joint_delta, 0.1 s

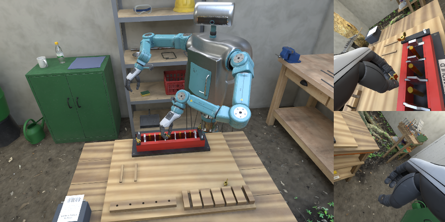R joints 87 63 -90 125 49 -71 69, 465 -250 1057, 0 0 -100, 100 0 0, 30, tips 15 24 124, 21 69 125, 4 70 125. L joints 51 42 -61 117 26 -89 71, 480 193 982, 0 0 -100, -98 -18 0, 9, tips 15 -33 125, 21 -57 126, 3 -58 126. Torso joints 394. Base. Camera 911 941 1716, -42 -72 -56, -85 52 -3

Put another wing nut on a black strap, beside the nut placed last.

R500500500500500501500500t500500500i500500500m500500500 L543397492403486479493491t500494499i500503499m501503499 B500500500
